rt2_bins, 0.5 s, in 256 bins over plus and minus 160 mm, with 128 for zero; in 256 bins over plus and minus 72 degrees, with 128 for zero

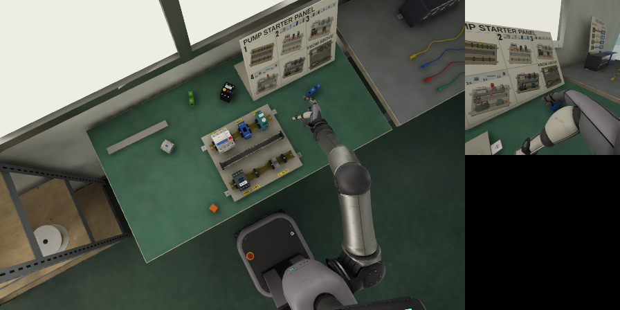R 620 -321 100, 61 36 -70, 51 -86 0, 81, tips 13 -11 103, 20 89 104, 5 89 106, -8 34 55. Base. Camera 410 97 1204, 15 -8 -99, -45 -89 0

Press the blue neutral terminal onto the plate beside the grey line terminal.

0 158 59 115 128 128 102 0 128 128 128 128 128 128 128 128 128 128 128 128 128 128 128
